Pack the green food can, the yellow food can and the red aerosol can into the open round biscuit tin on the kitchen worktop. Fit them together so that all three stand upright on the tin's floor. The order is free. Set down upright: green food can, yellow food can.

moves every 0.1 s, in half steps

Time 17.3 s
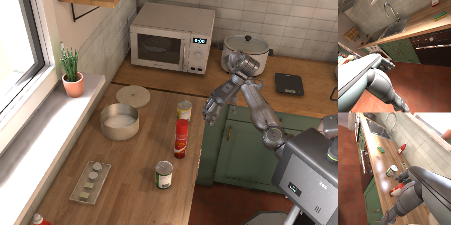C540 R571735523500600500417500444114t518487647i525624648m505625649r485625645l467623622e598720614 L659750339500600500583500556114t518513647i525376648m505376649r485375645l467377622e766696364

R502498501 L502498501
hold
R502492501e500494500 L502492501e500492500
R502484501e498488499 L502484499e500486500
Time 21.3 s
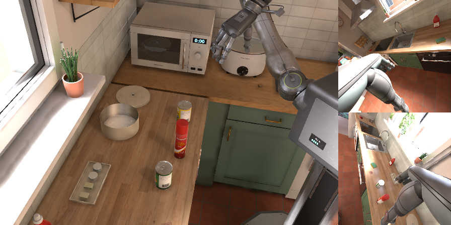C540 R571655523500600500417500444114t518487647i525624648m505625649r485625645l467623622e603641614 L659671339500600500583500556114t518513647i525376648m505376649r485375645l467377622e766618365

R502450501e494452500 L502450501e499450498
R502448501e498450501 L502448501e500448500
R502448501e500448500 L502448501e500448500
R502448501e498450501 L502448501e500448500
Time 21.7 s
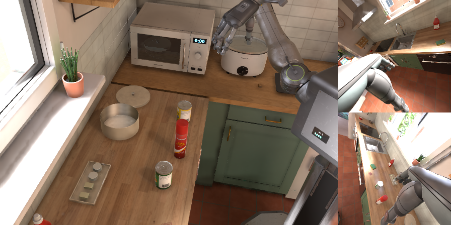C540 R571646523500600500417500444114t518487647i525624648m505625649r485625645l467623622e603632614 L659662339500600500583500556114t518513647i525376648m505376649r485375645l467377622e766609365

R502448501e498450501 L502448501e500448500
R502450501e492454500 L502450501e499450498
R502454501e479462500 L502454501e500452494
R504462501e460476497 L502462501e502458491
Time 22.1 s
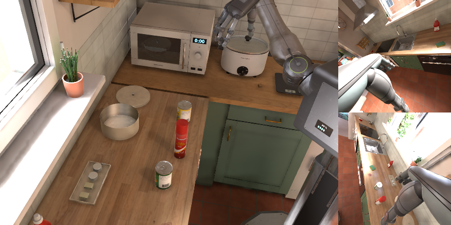C540 R571638523500600500417500444114t518487647i525624648m505625649r485625645l467623622e602624614 L659654339500600500583500556114t518513647i525376648m505376649r485375645l467377622e766600365

R502470501e468480497 L502470501e500466494
R502478501e485484498 L502478499e499476496
Re500488500
R505492503 L504492501
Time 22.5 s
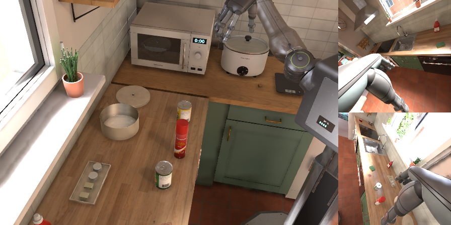C540 R571635522500600500417500444114t518487647i525624648m505625649r485625645l467623622e597621613 L658650339500600500583500556114t518513647i525376648m505376649r485375645l467377622e766596363

hold
hold
hold
hold
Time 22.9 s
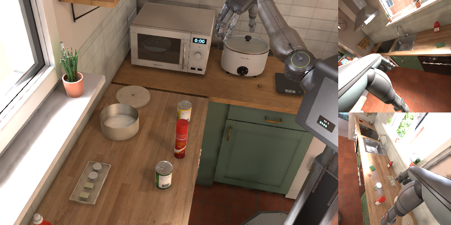C540 R571635523500600500417500444114t518487647i525624648m505625649r485625645l467623622e598620614 L659650339500600500583500556114t518513647i525376648m505376649r485375645l467377622e766595364

R484504496501498502500t500502501i500498501m500498500r500498500l500499501
R466510489499496504500t500505501i500495501m500495500r500495500l500496502
R440522480499494504500t500507501i500494501m500492500r500492500l500494503
R417534470498492507500t500507500i500495500m500495500r500495500l500494503e401554472
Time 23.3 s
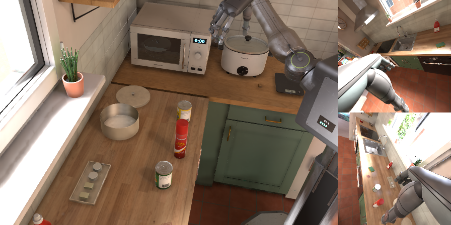C540 R564637520498600500419498442106t518494648i525618650m505618649r485618645l467618625e593622612 L659650339500600500583500556114t518513647i525376648m505376649r485375645l467377622e766595364

R402546463498490509500t500505500i500496500m500495500r500495500e395564468
R397554459496490509500i500497500m500496500l500501500e395574466
R398560456496490509500t500508501i500497500l501500500e409576464
R402564455496492509500t500501500i500500499m500499500l500501499
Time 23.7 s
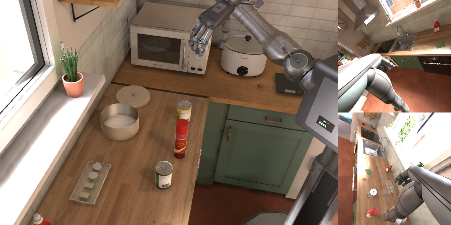C540 R545647513494600498422494437095t518501649i525613650m505614649r485615645l467615626e575634607 L658650339500600500583500556114t518513647i525376648m505376649r485375645l467377622e766596364

R408568455494492510500i500500499l500499501
R412574454494494510500
R414580454495496510500t500498500
R418586453494496508500
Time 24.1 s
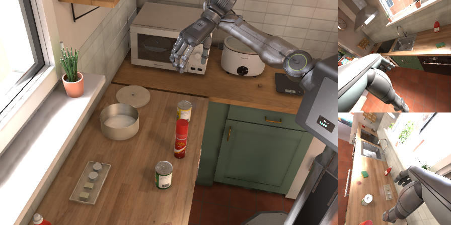C540 R529660504490599494425489435098t518498648i525613649m505614649r485615645l467615626e561651599 L659650339500600500583500556114t518513647i525376648m505376649r485375645l467377622e766596363

R422592454494498508500
R429596454493500506500
R435600456493502506500
R442604456493502506500
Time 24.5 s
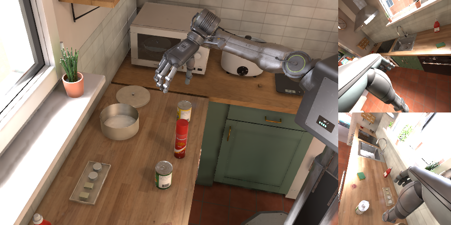C540 R516677496487599491426484435098t518498648i525614649m505614649r485615645l467615626e552672591 L658650339500600500583500556114t518513647i525376648m505376649r485375645l467377622e766596363

R447608459493502506500
R453612459493504506500
R460616462495506505500
R465618464495508504500
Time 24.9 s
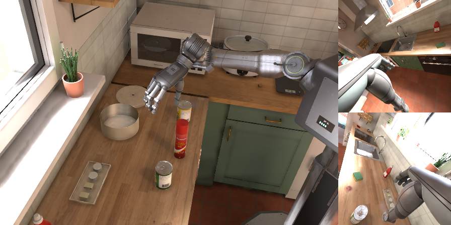C540 R507697489485598487425480437098t518498648i525614649m505614649r485615645l467615626e550695583 L658650339500600500583500556114t518513647i525376648m505376649r485375645l467377622e767596363

R472622466497508503500
R479624469497510503500
R487626470499510502500
R494626473498512501500
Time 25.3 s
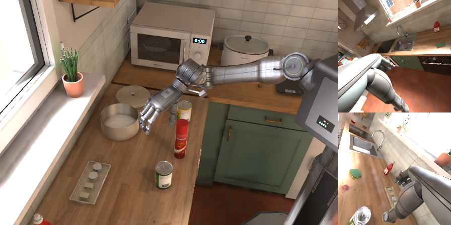C540 R503719483483598487421479442098t518498648i525614649m505614649r485615645l467615626e554718573 L658650339500600500583500556114t518513647i525376648m505376649r485375645l467377622e767596363

R503626474500514500500
R509626479500514500500
R517626481502514499500
R523624485503514497500
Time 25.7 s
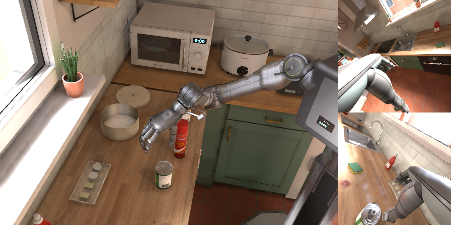C540 R504742479483598488417479449098t518498648i525614649m505614649r485615645l467615626e566740563 L658650339500600500583500556114t518513647i525376648m505376649r485375645l467377622e767596363

R528614488503514497500
R529598492503514497500
R525574493504510499500
R518550497504508499500
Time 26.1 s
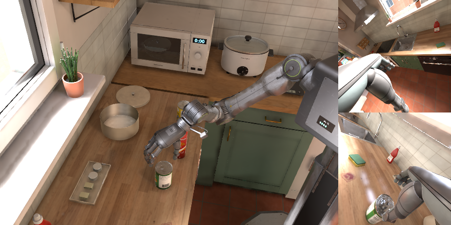C540 R508758478484598491413482455098t518498648i525614649m505614649r485615645l467615626e579755555 L659650339500600500583500556114t518513647i525376648m505376649r485375645l467377622e767596363

R510526499502504499500
hold
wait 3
R502498501
R503496503
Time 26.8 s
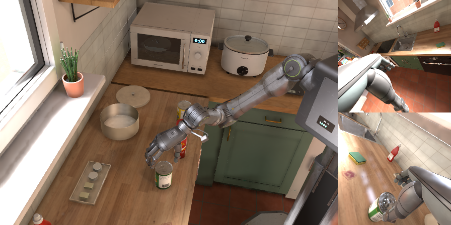C540 R509761477484598492412482456098t518498648i525614649m505614649r485615645l467615626e582758553 L659650339500600500583500556114t518513647i525376648m505376649r485375645l467377622e766596363

R505496503
hold
hold
hold
R504516505
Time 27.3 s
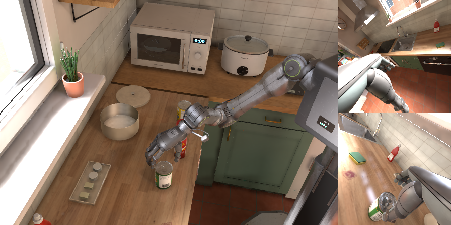C540 R509760478484598492412482456098t518498648i525614649m505614649r485615645l467615626e582758553 L659650339500600500583500556114t518513647i525376648m505376649r485375645l467377622e766596363

R504534507
R504558507
R504570505
R503566503
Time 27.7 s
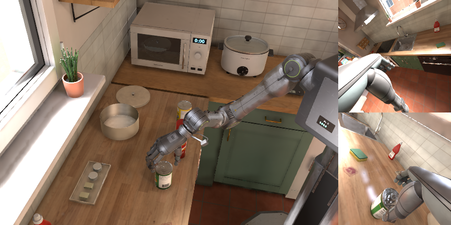C540 R510769478484598492412483456098t518498648i525614649m505614649r485615645l467615626e588761553 L659650339500600500583500556114t518513647i525376648m505376649r485375645l467377622e766596363

R503550503500500500500
R501526502
hold
hold
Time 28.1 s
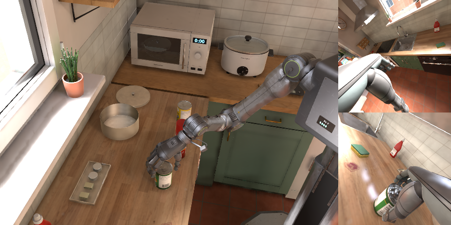C540 R510776478485598492412483456098t518498648i525614649m505614649r485615645l467615626e592764553 L659650339500600500583500556114t518513647i525376648m505376649r485375645l467377622e766596363

hold
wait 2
R502500501t500502500i500494501m500496500r500497500l500501500
Rt500504500i500493501m500495500r500495500l500499500
Rt500504500i500494500m500495500r500495500l500498501
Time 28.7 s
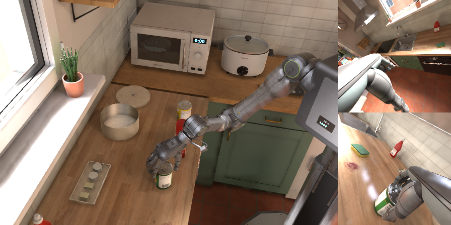C540 R510776478484598492412483456090t518501648i525608650m505610649r485611645l467613627e592764553 L659650339500600500583500556114t518513647i525376648m505376649r485375645l467377622e766596363

R501500502t500504500i500496500m500495500r500495500l500496502
Rt500504500i500496500m500495500r500495500l500496502
Ri500495500m500495500r500495500
Rt500503500i500496500m500495500r500495500l500496501
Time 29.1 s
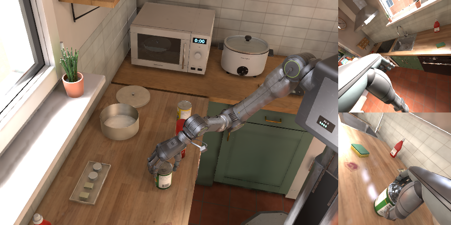C540 R510776478484598492412483456080t518505648i525602649m505603649r485605645l468606630e592764553 L659650339500600500583500556114t518513647i525376648m505376649r485375645l467377622e766596363

Rt500504500i500496500m500495500r500495500l500495500
Ri500495500m500495500r500495500l500497500
Rt500504500m500495500r500495500l499501499
Rt500504500i500495500m499500500r500495500l499503498
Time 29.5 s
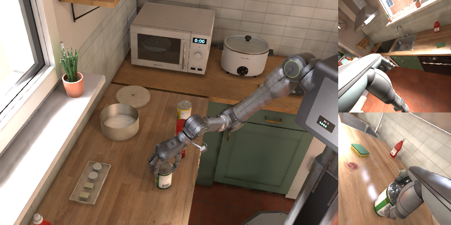C540 R510776478484598492412483456072t518509648i525597649m505599649r485598645l468599632e592764553 L659650339500600500583500556114t518513647i525376648m505376649r485375645l467377622e766596363

Rt500500499i500499500m499500500r500495500l499503498
Rt500516499i500492499m500495499r500496500l499500498
Rt501533496i500484498m501490498l499497498
Rt503545491i499477496m501488497
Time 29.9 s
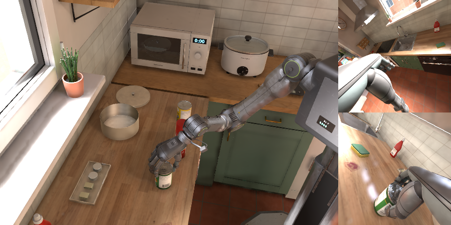C540 R510776478485598492412483456068t518512648i526596649m505598649r485594645l468595630e592764553 L659650339500600500583500556114t518513647i525376648m505376649r485375645l467377622e766596363

hold
Rt503545490i499473495m500483497r500497500l500498500
R502494501r500495500l500497500
R503480503r500494499
R501460504
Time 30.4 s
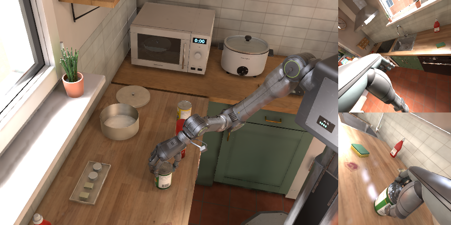C540 R510776478485599492412483456066t519512648i526595649m504598649r485591645l467592630e592764553 L659650339500600500583500556114t518513647i525376648m505376649r485375645l467377622e766596363

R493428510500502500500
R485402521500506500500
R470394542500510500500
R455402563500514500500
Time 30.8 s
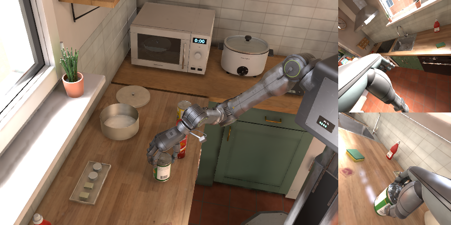C540 R507762482484598493411483459066t519512648i526595649m504597649r485591644l467592630e582757557 L658650339500600500583500556114t518513647i525376648m505376649r485375645l467377622e767596363

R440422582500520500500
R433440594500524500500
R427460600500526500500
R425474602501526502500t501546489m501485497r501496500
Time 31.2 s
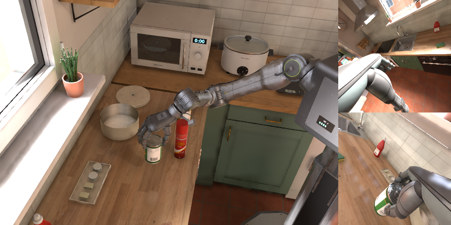C540 R496751497484599495406483471066t519512648i526595649m504597649r485591644l467592630e571741572 L658650339500600500583500556114t518513647i525376648m505376649r485375645l467377622e767596363

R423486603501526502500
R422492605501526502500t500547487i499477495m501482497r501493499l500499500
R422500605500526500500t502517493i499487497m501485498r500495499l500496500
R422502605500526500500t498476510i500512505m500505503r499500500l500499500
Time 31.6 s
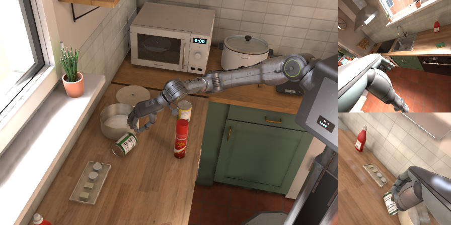C540 R482749515484599497402483486000t520557638i524569645m505577646r486586644l467591630e568730583 L659650339500600500583500556114t518513647i525376648m505376649r485375645l467377622e767596363

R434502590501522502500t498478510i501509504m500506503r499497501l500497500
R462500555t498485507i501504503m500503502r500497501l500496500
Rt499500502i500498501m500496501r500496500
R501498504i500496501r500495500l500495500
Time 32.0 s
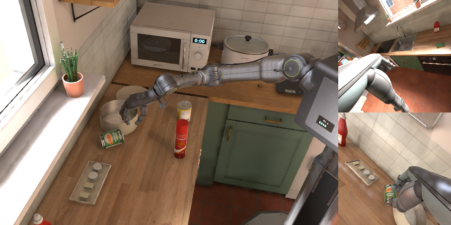C540 R473750526483599498402483495022t518538648i525575649m505580649r485582645l467586630e567724587 L658650339500600500583500556114t518513647i525376648m505376649r485375645l467377622e766596363

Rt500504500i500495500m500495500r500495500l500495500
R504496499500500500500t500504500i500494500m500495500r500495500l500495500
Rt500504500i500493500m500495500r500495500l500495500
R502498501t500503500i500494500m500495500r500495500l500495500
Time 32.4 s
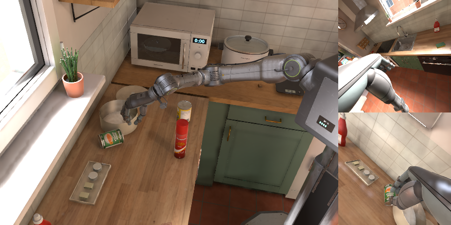C540 R473750526483599499402483495011t518543648i525569650m505574649r485576645l467580630e567724587 L658650339500600500583500556114t518513647i525376648m505376649r485375645l467377622e766596363

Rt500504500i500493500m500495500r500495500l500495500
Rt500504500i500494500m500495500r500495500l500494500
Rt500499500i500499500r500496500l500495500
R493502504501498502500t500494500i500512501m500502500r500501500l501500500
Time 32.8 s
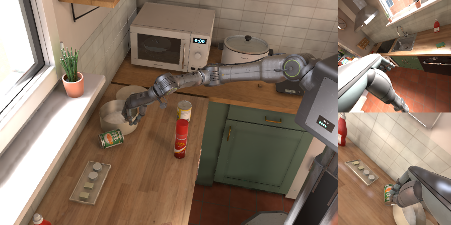C540 R473750526483599499402483495001t518546648i525562650m505568649r485570645l467573630e567724587 L658650339500600500583500556114t518513647i525376648m505376649r485375645l467377622e766596363

R477510509499496504500t500490500i500511499m500507500r500506500l500505500
R455524517498490507500t500489500i500516500m500510500r500509500l500509500
R430536526498486509500t500489500i500511499m500511500r500511500l500510500
R412546533499482511500t500489500i500511500m500510500r500511500l500511500
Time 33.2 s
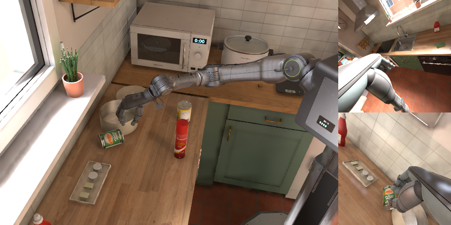C540 R466754529480598497402480490028t518534648i525580650m505579649r485579645l467581630e567725586 L659650339500600500583500556114t518513647i525376648m505376649r485375645l467377622e766596363

R402552536498480513500t500489500i500509500m500510500r500511500l500511500
R398552537496478516500t500489500i500510500m500510500r500510500l500511500
R399552539497480518500t500490500i500509500m500510500r500509500l500509500
R407548537499482517500m500506500
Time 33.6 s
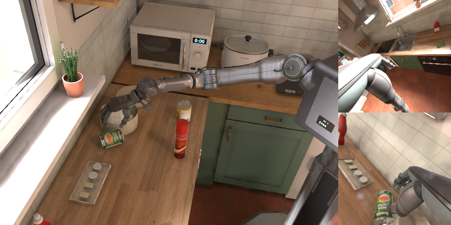C540 R448763535474596492406473478054t518520648i525592650m505592649r485593645l467596630e563726580 L658650339500600500583500556114t518513647i525376648m505376649r485375645l467377622e766596363

R416542532498484515500
R434532525499488513500
R451524518498492509500
R472512512500494506500
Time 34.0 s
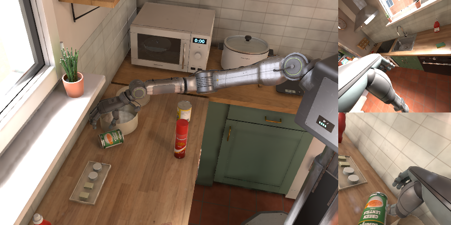C540 R434770539469594489410467470060t518517648i525594650m505595649r485595645l467598630e557724571 L658650339500600500583500556114t518513647i525376648m505376649r485375645l467377622e767596363

hold
R499498502
hold
hold
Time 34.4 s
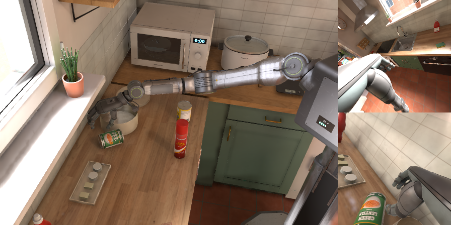C540 R432771540468594488411466469060t518517648i525594650m505595649r485595645l467598630e556723570 L658650339500600500583500556114t518513647i525376648m505376649r485375645l467377622e767596363

hold
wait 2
R503496497
hold
hold
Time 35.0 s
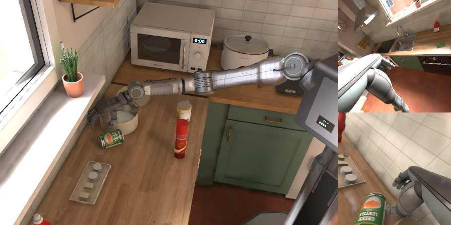C540 R432771540468594488411466469060t518517648i525594650m505595649r485595645l467598630e555723569 L658650339500600500583500556114t518513647i525376648m505376649r485375645l467377622e767596363

hold
R502506501
R502518501
R503528503500502500500
R502528501
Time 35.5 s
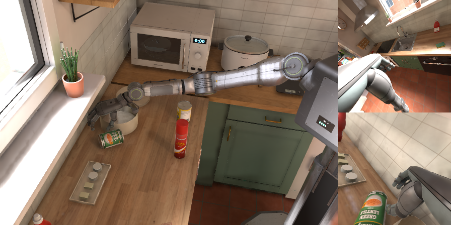C540 R432774540468594488411466469060t518517648i525594650m505595649r485595645l467598630e555724568 L658650339500600500583500556114t518513647i525376648m505376649r485375645l467377622e767596363

R504520499
R507514494
R512508482501498502500
R515506473501496502500t505496501
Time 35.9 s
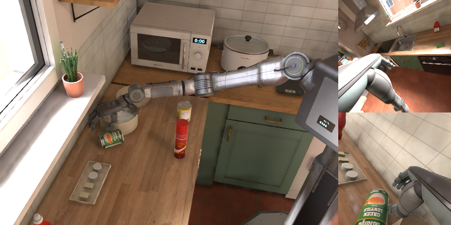C540 R433775540468594489411466469057t513520647i525594650m505595649r485595645l467598630e555725567 L659650339500600500583500556114t518513647i525376648m505376649r485375645l467377622e766596363

R519504465500494500500t507495501
R523504458498492501500t508495501
R526508451498492501500t509494501
R529510448498492501500t507494501
